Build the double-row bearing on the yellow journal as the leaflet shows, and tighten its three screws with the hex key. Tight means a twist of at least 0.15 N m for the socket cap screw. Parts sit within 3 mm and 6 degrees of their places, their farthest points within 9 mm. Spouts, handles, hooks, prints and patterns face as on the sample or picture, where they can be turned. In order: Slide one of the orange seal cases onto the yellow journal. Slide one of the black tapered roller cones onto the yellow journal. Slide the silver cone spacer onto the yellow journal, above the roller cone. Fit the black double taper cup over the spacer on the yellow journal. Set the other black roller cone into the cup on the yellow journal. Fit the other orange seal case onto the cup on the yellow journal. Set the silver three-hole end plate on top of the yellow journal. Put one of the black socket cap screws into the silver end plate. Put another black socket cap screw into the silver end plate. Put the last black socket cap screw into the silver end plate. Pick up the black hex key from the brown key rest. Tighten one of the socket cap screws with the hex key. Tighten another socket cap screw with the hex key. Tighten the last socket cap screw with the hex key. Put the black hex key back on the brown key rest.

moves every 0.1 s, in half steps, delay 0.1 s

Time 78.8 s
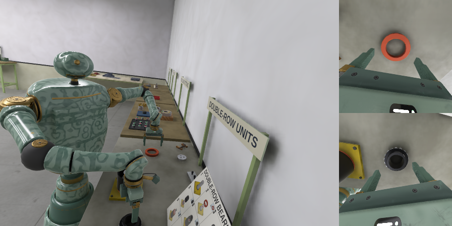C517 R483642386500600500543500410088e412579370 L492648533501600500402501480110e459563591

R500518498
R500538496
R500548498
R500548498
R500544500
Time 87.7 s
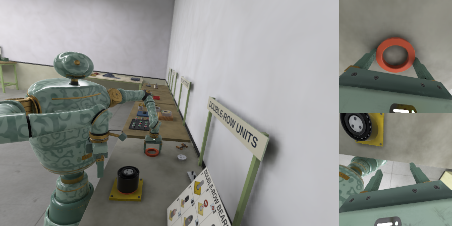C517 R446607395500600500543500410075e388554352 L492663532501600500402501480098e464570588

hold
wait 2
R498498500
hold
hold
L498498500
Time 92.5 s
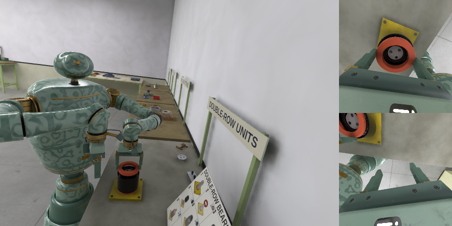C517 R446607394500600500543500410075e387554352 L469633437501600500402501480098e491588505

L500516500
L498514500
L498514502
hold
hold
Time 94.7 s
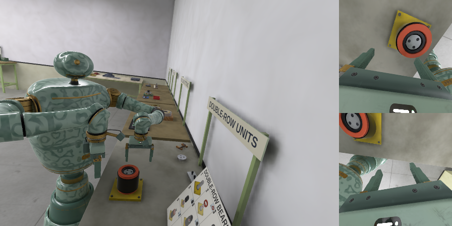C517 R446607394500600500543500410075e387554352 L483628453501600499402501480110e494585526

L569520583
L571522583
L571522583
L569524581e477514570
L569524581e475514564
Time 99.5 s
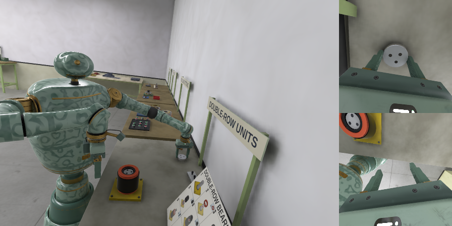C517 R446607394500600500543500410075e387554352 L545658524501600500402501480066e482593560

L449438445500498500500
L437440429
L433446423500498502500
L431452423500498502500
L429454421500498500500
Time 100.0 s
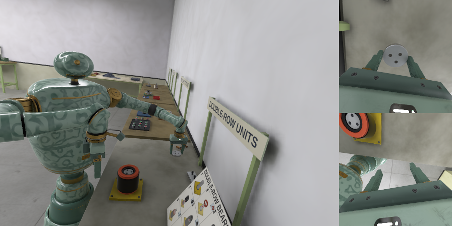C517 R446607394500600500543500410075e387553352 L532645508501600500402501478066e482590563

L429456421500498500500
L429458419
L429460417500498502500
L427462417
L427462417500498500500
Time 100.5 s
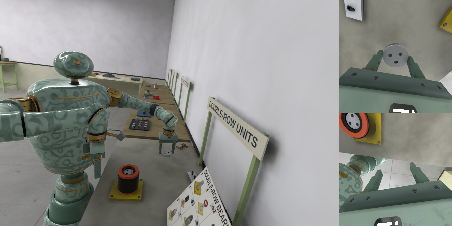C517 R446607394500600500543500410075e387553352 L514635488501600500403501476066e487588556

L427464417498498500500
L427466417
L427468417500498502500e521492424
L427470417
L425476417500498500500
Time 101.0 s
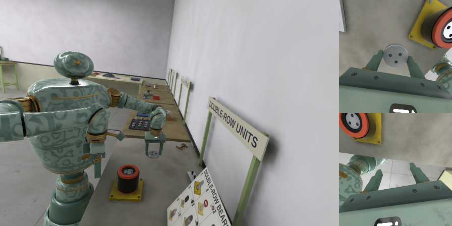C517 R446607394500600500543500410075e387553352 L495627466501600500403501474066e493585539

L425480417
L427486417498498500500
L427496417e496500406
L431508423498498502500
L447520439
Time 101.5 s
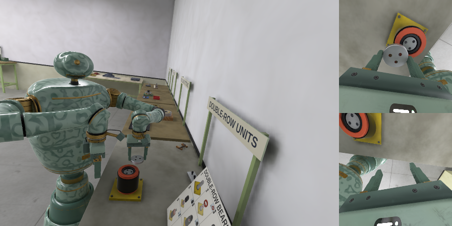C517 R446607394500600500543500410075e387554352 L474625442501600500404501473066e494582510

L467522459498498500500
L482516482
hold
hold
hold
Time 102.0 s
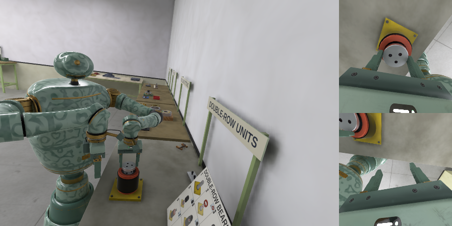C517 R446607394500600500543500410075e387554352 L469628437501600500404501472066e492584505

L500504500
L500512500500498500500
L498514502
L498512502
L500510500
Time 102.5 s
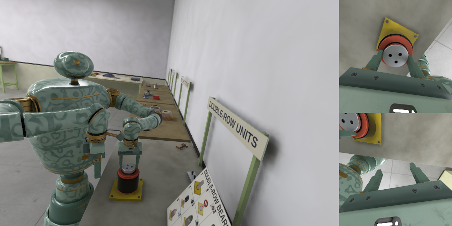C517 R446607394500600500543500410075e387554352 L469631437501600500404501471066e492586505

L500510500
L498510500
L498510502
L500506502
hold
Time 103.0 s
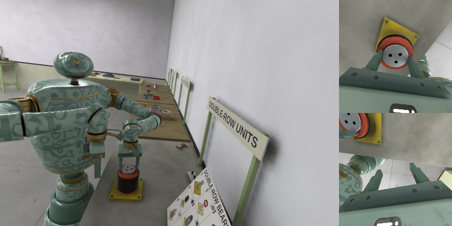C517 R446607394500600500543500410075e387554352 L469634436500600499404500471066e491588505

hold
L500504502
L500504502502500498512
L500502502
L498498500
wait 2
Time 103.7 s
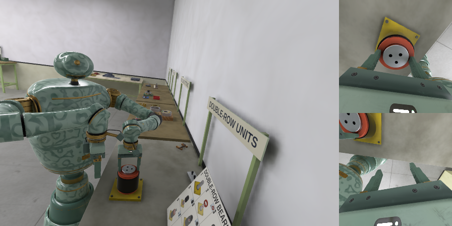C517 R446607394500600500543500410075e387554352 L469634436501600500404501471078e491588505

hold
hold
hold
L502476502e502490502
L508456506498496500500
L538452519494492498500
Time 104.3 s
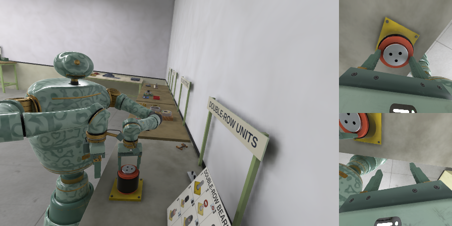C517 R446607394500600500543500410075e387553352 L470629437501600499405501470078e492585505

L569464533492486498500
L593484544490484496500
L601504548490484496460e505522578
L603518550490484496460e497532574
L603524550490482496463e491534568
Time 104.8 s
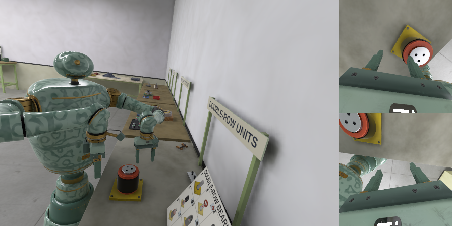C517 R446607394500600500543500410075e387554352 L490626446504600492409500459051e494585520

L601526548490482494500e489528562
L599530548490484492500
L601532548490484492500
L601532548490482494500
L601532548490482494500
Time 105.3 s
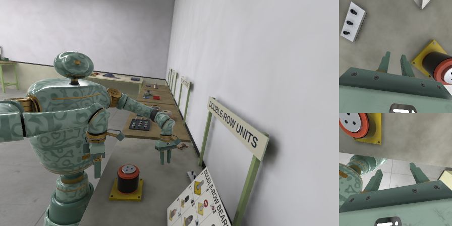C517 R446607394500600500543500410075e387554351 L517633459511598484416500446029e492592535

L601530546492482492500
L601530546492484492500
L601530546490484492500
L601526546490484490500
L595524544492484490500
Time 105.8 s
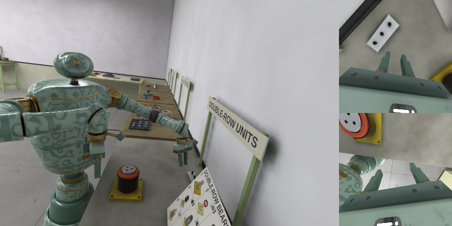C517 R446607394500600500543500410075e387554352 L547642472520595478426500432029e489596540

L577518535494486492500
L556510525496490494500
L530502510496494496500
L510500502498498498500
hold
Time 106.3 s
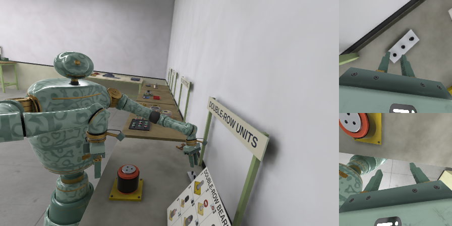C517 R446607394500600500543500410075e387554352 L560645478526594476432500427029e490596538

hold
L498498498
hold
L500508498
L500524496
L498536496
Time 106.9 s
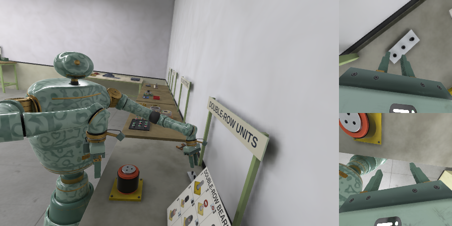C517 R446607394500600500543500410075e387554352 L560647478526594477431501427029e489597537

L498540498
L498538498
L498534498
L500524500
L500512500
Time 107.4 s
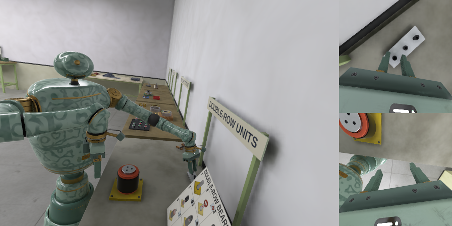C517 R446607394500600500543500410075e387554352 L560657477526594477431501427029e488600535

hold
hold
L498498500500500500470
hold
hold
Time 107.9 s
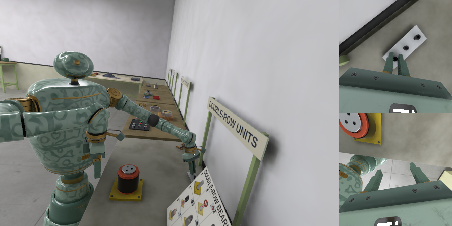C517 R446607394500600500543500410075e387554352 L560657477526594477431501427012e488600535

hold
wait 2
L500480502
L496460500
L474442490
L450436477
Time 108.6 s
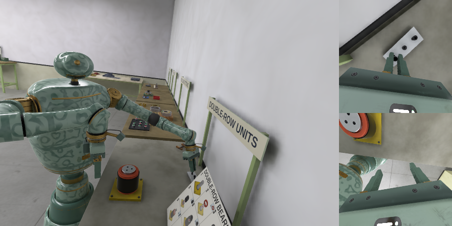C517 R446607394500600500543500410075e387554352 L558650476526594477432501427012e489598537

L429440467
L419448463
L413456461
L411460457
L409462457
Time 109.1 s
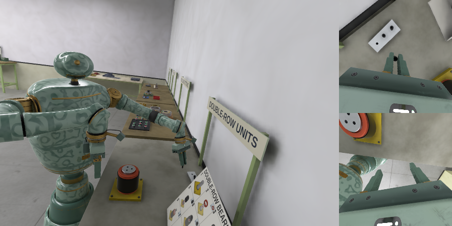C517 R446607394500600500543500410075e387554352 L537637467526594476432501427012e488596543

L409464457
L409464457
L407466454
L407466454
L407468454
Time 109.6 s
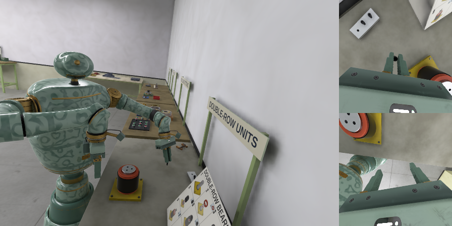C517 R446607394500600500543500410075e387554352 L513628455526594476432500427012e491593539

L407470454
L407472454
L407474454
L407476454500500500500
L407482456e505478428
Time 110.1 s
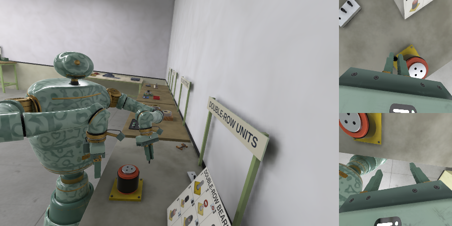C517 R446607394500600500543500410075e387554352 L489621444526594476432500427012e494587524

L413488459e499482428
L431496467e497488440
L450502477e497494458
L474504488
hold
